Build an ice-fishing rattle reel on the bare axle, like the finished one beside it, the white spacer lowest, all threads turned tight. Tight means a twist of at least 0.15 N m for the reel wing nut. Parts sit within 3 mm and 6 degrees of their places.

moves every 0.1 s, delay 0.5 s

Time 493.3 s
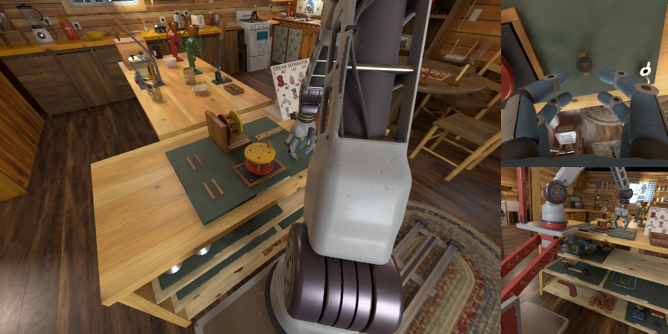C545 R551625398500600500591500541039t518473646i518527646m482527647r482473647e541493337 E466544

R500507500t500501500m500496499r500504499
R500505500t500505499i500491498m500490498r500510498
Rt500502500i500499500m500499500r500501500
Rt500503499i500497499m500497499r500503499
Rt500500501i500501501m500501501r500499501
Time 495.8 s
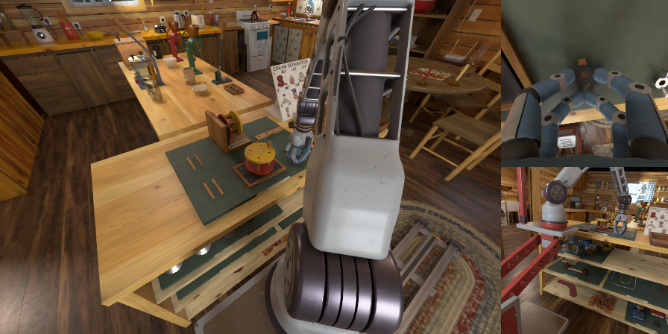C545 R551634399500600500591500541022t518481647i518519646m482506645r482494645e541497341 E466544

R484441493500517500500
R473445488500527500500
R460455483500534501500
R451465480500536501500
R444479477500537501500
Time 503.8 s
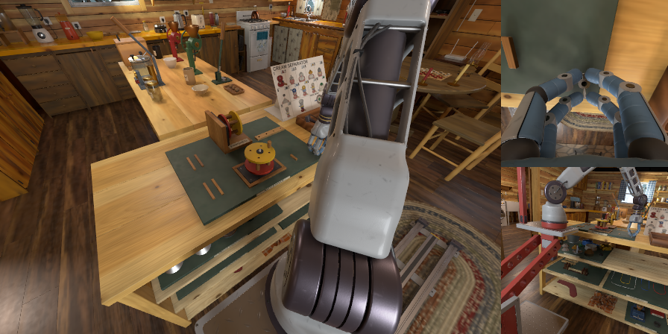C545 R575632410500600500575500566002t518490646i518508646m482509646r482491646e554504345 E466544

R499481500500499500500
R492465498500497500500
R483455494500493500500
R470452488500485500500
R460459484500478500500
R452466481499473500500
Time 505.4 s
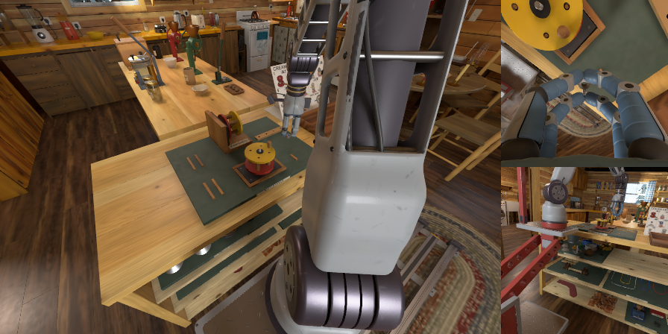C545 R531597393501600500507499600000t518492646i518506645m482507645r482493645e530479316 E466544

R496502498499498501500
hold
hold
hold
R496505499
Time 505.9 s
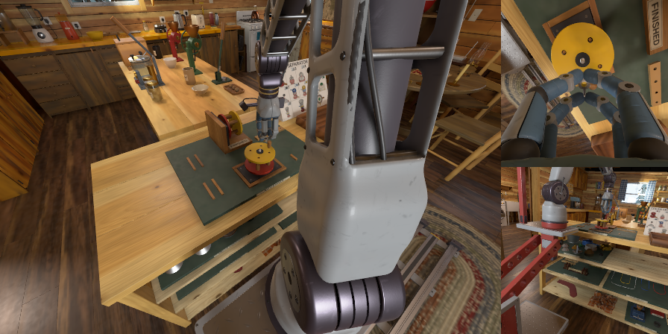C545 R513597386501600501477500597000t518492646i518506645m482507645r482493645e524477311 E466544

R492511498
R490516497
R492516497
R495513498
R498510500
R500509500
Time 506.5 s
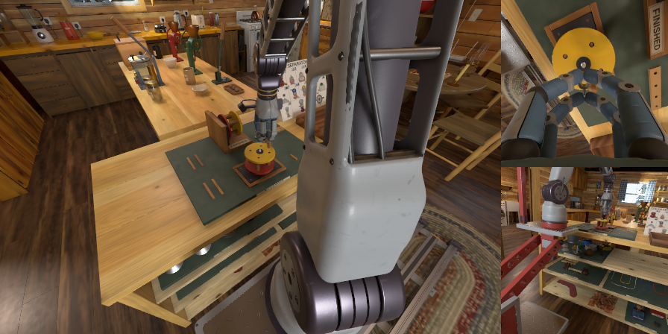C545 R512599386500600500476500597000t518492646i518506645m482507645r482493645e523478312 E466544

R500508500
R500505500
R500502500
hold
hold
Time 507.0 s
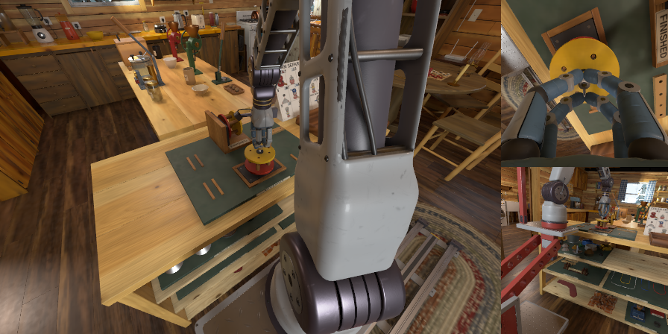C545 R510605385500600500476500597000t518492646i518506645m482507645r482493645e521479316 E466544

R500501500500512500500
R500500500500525500500
R501500500500537500500
R501501500500545500500
R501501499500550501500
R501500499500551501500i500480489
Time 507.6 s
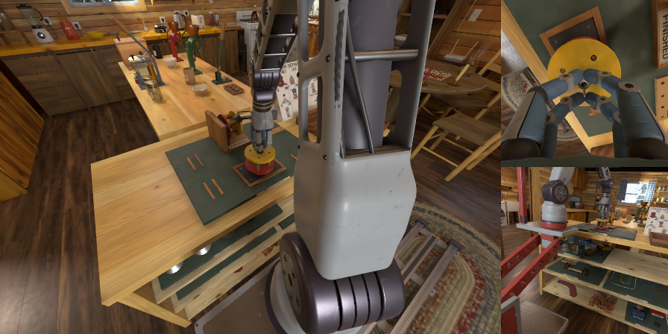C545 R510607385500600500481500598000t518492646i518506645m482507645r482493645e521480317 E466544

R501501499500550500500
R500501499499550500500
R500501499500551500500
R501501499500551501500
R501501499500550501500
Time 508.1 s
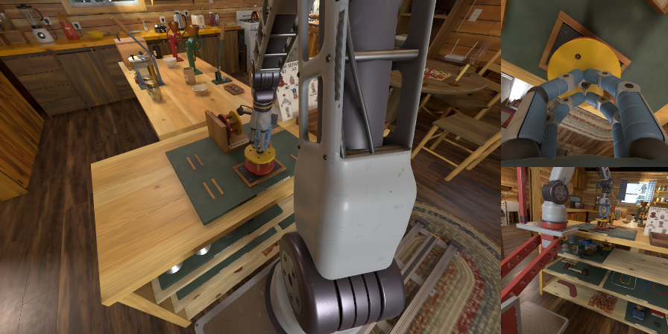C545 R510607385500600500554500584000t518492646i518506645m482507645r482493645e522479317 E466544

R500501499499549500500t500511495i500485493m500484492r500516492
R500501499500543500500t500504498i500495498m500494498r500506498
R500501499500534500500t500499500i500501500m500501500r500500501
R500500499500520500500r500499500
R500500499499508500500i500501500m500501500
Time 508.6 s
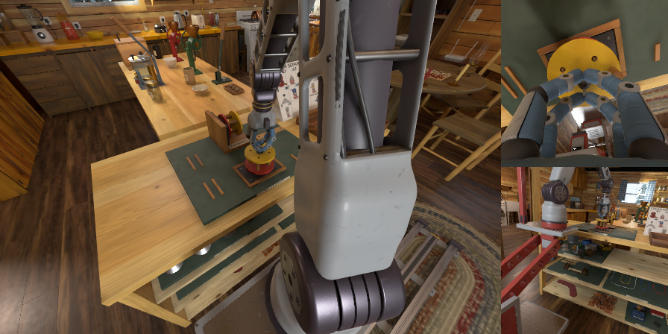C545 R510607385499600500599501512000t518492646i518506645m482507645r482493645e522479317 E466544

R501499500496501501500t500500499i500501500r500499499
R501499500492499503500t500498500i500503500m500502500r500497500
R502499499487499505500t500493500i500508500m500508500r500493500
R503498497484500506500t500488500i500512500m500511500r500488500
R504499496481500507500t500487500i500514501m500513501r500487501
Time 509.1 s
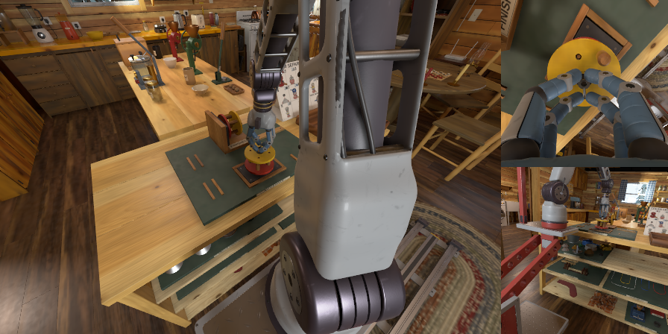C545 R510606385500600500593500463002t518490646i518508646m482509646r482491646e522479316 E466544

R504499495479500508500t500488501i500514501m500513501r500487501
R503500495481500507500t500490501i500513501m500513501r500488501
R503500495486500505500t500490500i500512500m500513500r500488500
R502499496492500503500t500489500i500512500m500512500r500488500
Rt500489500i500512500m500512500r500488500
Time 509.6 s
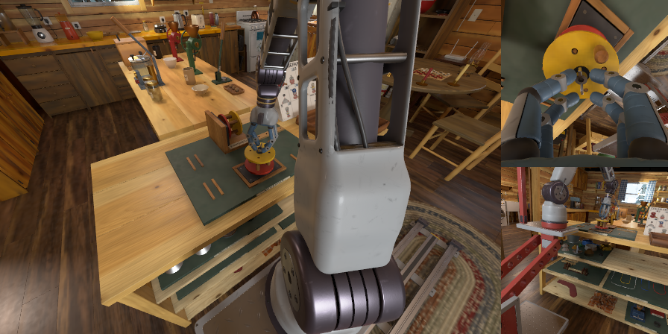C545 R511606383491597477593500464025t518478646i518519646m482519646r482480646e524484325 E466544

Rt500490500i500512500m500511500r500489500
Ri500508500
hold
hold
R508501501
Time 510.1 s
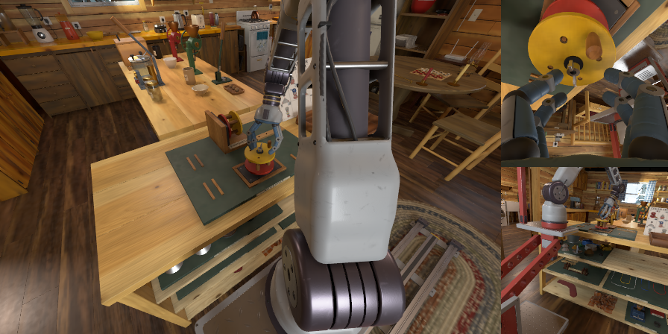C545 R512605380484589458593500464061t518461647i518537647m482537647r482462647e526490333 E466544

R515501503
R519500505
R517500505
R517500502
R517500497
R514500492
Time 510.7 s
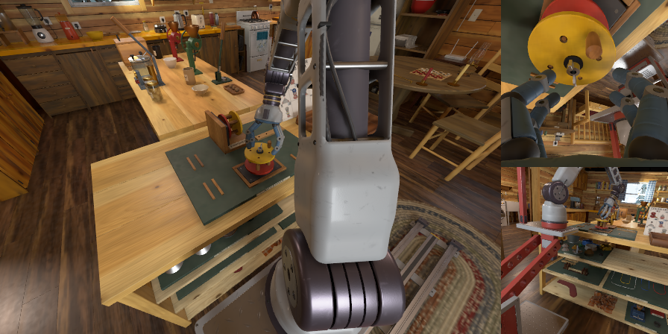C545 R513605381484589458593500464074t518455647i518545647m482545647r482455647e527490334 E466544

R509500489
R504500487t500503500
R499500485
R493500486t500504500
R488500488
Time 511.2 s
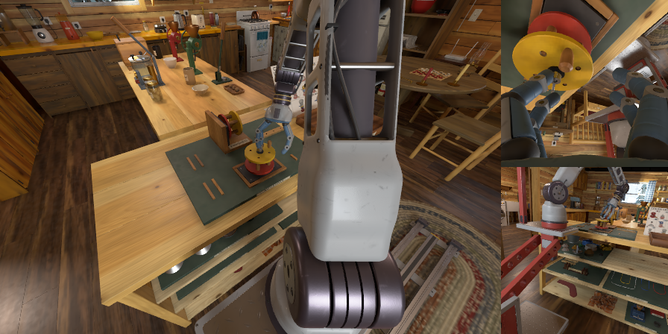C545 R522605381483589458593500464077t518452647i518545647m482545647r482455647e531490334 E466544

R485500492t499501500
R484500495
R485500502t499498500
R487501507t500496500
R491501511
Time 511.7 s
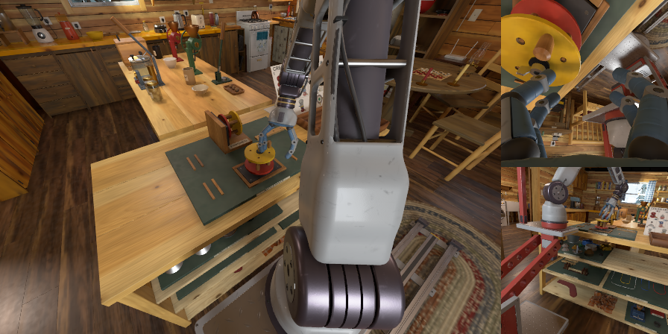C545 R522605375484589458593500464073t519456647i518545647m482545647r482455647e530487330 E466544

R495501513t500495500
R502500515t500495500
R507500515
R511500512t501497500
R514500508
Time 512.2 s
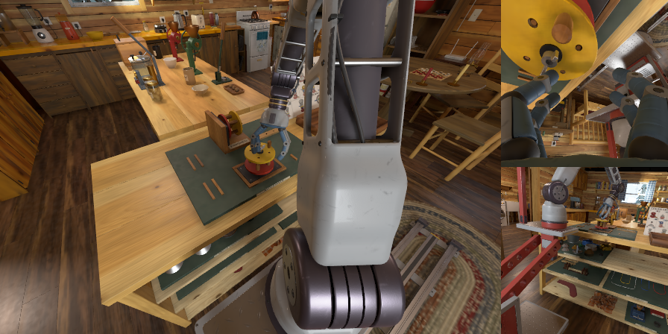C545 R515605375484589458593500464071t518458646i518545647m482545647r482455647e527487331 E466544

R516500504t501501500
R516500499
R513500494t500504500
R509500490
R504501487t500505500
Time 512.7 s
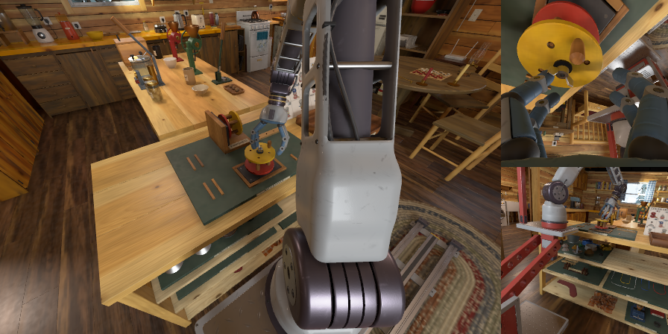C545 R517605381484589458593500464078t518451646i518545647m482545647r482455647e529490334 E466544

R499500485t500505500
R494500485t500505500
R489500487t499504500
R486501491
R484500495
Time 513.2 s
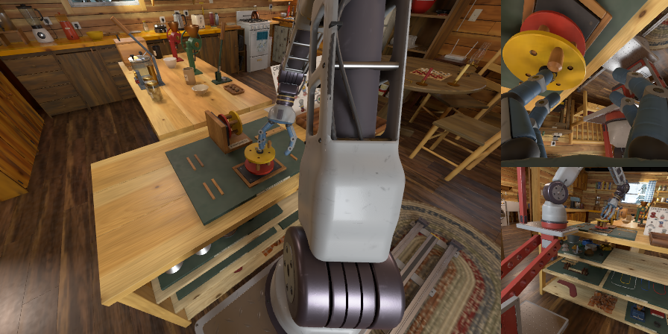C545 R523605379484589458593500464078t519451646i518545647m482545647r482455647e532489332 E466544

R485500501t500498501
R486500506t500496501
R490500510
R494501513t500494500
R501501515
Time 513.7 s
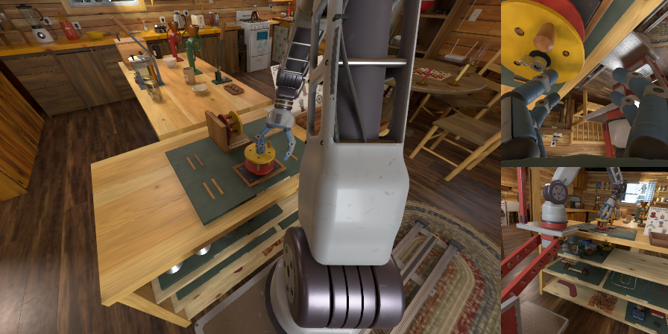C545 R519606373484589458593500464070t518459646i518545647m482545647r482455647e529486329 E466544

R506501515t500495500
R511500513t500497500
R514500509
R516500505t501500499
R516500500t501502499
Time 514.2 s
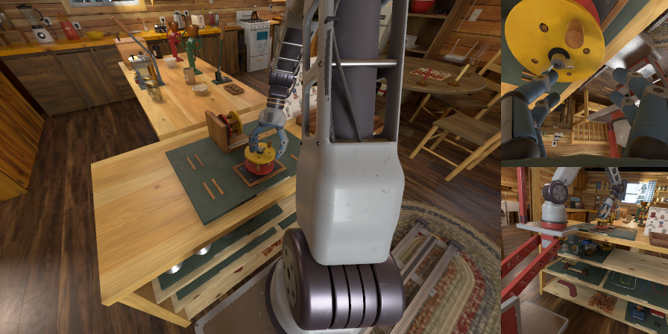C545 R514606377484589458593500464073t518456647i518545647m482545647r482455647e527489332 E466544

R513500495
R510500491t500505500
R506500492t500505500
Rt500506500
hold
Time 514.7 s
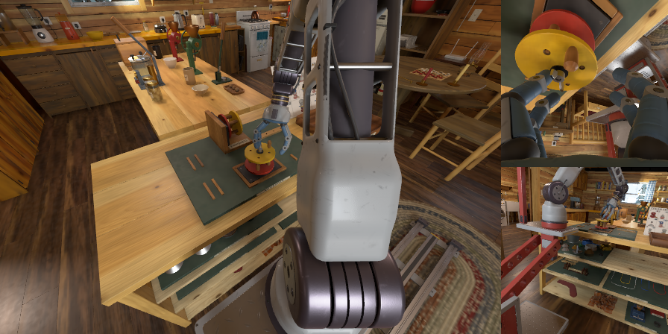C545 R520606382484589458593500464079t518450647i518545647m482545647r482455647e530490335 E466544

hold
Rt499503501
hold
R499500497
R499500491
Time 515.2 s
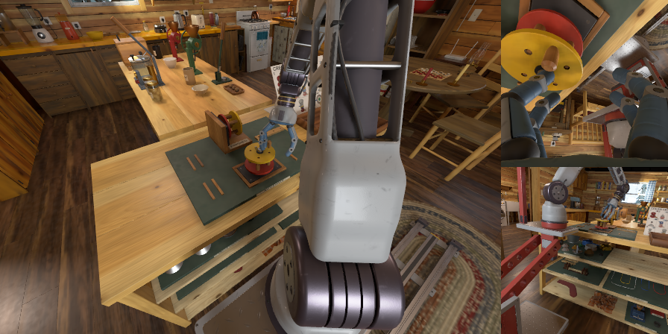C545 R524606379484589458593500464075t519454646i518545647m482545647r482455647e532489333 E466544

R496500487t500501500
R493500486
R488501489t500500499
R486500492t500498500
R484500497
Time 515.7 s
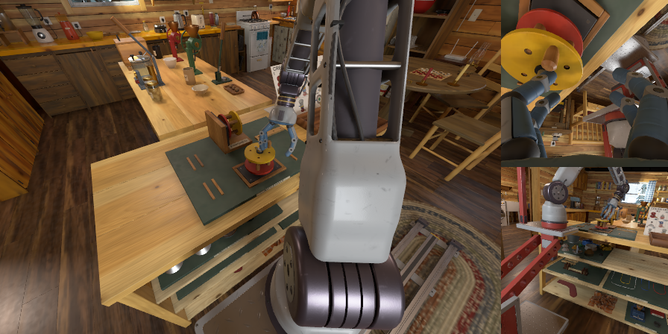C545 R523606379484589458593500464073t518456647i518545647m482545647r482455647e532489332 E466544

R485500503t500496500
R488501508
R492501511t500495500
R496500514t500495500
R502500515
